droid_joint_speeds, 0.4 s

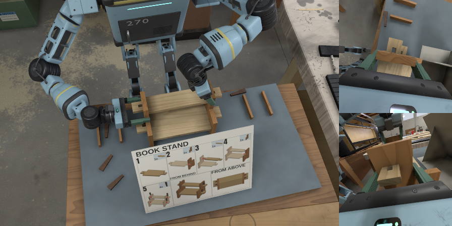R joints 57 44 -48 97 137 -53 -83, 471 -89 168, -1 100 -7, 100 1 1, 85. L joints 129 23 -110 100 98 -99 162, 471 167 209, 0 42 -91, 100 0 0, 85. Torso joints 457. Base. Camera 1063 -108 1227, -46 9 -88, 20 98 0

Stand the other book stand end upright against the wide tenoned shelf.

[0.00, -0.01, 0.00, 0.00, 0.00, 0.00, 0.00, 0.00, -0.01, 0.01, 0.01, -0.01, 0.00, 0.01, -0.02, 0.00, 0.000, 0.000, 0.000, 0.000]
